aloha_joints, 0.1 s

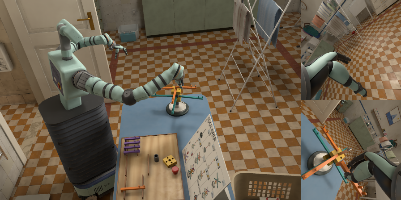R joints 51 78 -12 62 132 -102 -31, 545 -520 247, 16 -11 -98, 60 80 1, 7, tips 13 30 104, 20 50 105, 4 48 105. L joints 49 65 -33 122 80 -101 88, 506 241 150, 0 0 -100, -100 0 0, 81, tips 13 10 103, 18 -89 104, 3 -90 105. Torso joints 224. Base. Camera -262 -1674 1256, 36 70 -61, 85 -52 -10
[0.859, 1.137, -0.576, 2.124, 1.397, -1.764, 1.535, 1.00, 0.013, 0.010, 0.103, 0.018, -0.089, 0.104, 0.003, -0.090, 0.105, 0.889, 1.358, -0.214, 1.090, 2.300, -1.783, -0.548, 0.09, 0.013, 0.030, 0.104, 0.020, 0.050, 0.105, 0.004, 0.048, 0.105, 0.224, 0.000, 0.000, 0.000]

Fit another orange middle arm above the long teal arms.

[0.859, 1.138, -0.574, 2.127, 1.399, -1.764, 1.536, 1.00, 0.013, 0.010, 0.103, 0.018, -0.089, 0.104, 0.003, -0.090, 0.105, 0.972, 1.251, -0.275, 1.086, 2.107, -1.658, -0.514, 0.00, 0.014, 0.045, 0.098, 0.019, 0.043, 0.102, 0.004, 0.039, 0.101, 0.224, 0.000, 0.000, 0.001]
